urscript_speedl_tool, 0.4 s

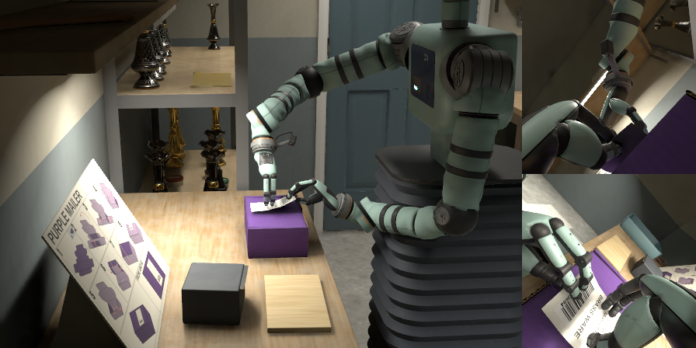R 20 552 1545, 0 100 0, 3 0 -100, 32, tips 13 17 104, 18 62 105, 3 62 105. L 74 551 1546, -96 25 -13, 24 97 3, 0, tips 12 -37 103, 18 -42 105, 4 -45 104. Base. Camera 1452, 0 30 95, 100 0 0

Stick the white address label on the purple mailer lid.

speedl(in_tool([0.000, 0.006, 0.035, 0.00, 0.00, -0.01]), a=5) # right
rq_move(154) # right
set_thumb([0.000, 0.000, 0.000]) # right
set_index([0.000, 0.000, 0.000]) # right
set_middle([0.000, 0.000, 0.000]) # right
speedl(in_tool([0.000, 0.000, 0.000, 0.00, 0.00, 0.00]), a=5) # left
rq_move(255) # left
set_thumb([0.000, 0.000, 0.000]) # left
set_index([0.000, 0.000, 0.000]) # left
set_middle([0.000, 0.000, 0.000]) # left
set_base([0.000, 0.000, 0.000])
